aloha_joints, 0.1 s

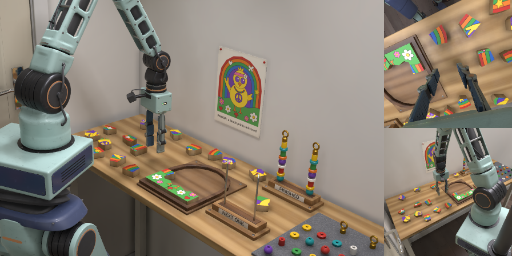R joints 13 29 -13 123 12 30 -1, 392 -164 88, -1 0 -100, 55 84 -1, 50. Torso joints 382. Base. Camera -1116 -807 848, 87 30 -39, 34 -94 4
[0.225, 0.504, -0.225, 2.147, 0.204, 0.515, -0.020, 0.36, 0.382, 0.000, 0.000, 0.000]

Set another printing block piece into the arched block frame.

[0.118, 0.534, -0.219, 2.088, 0.216, 0.541, 0.053, 0.36, 0.382, 0.000, 0.000, 0.000]
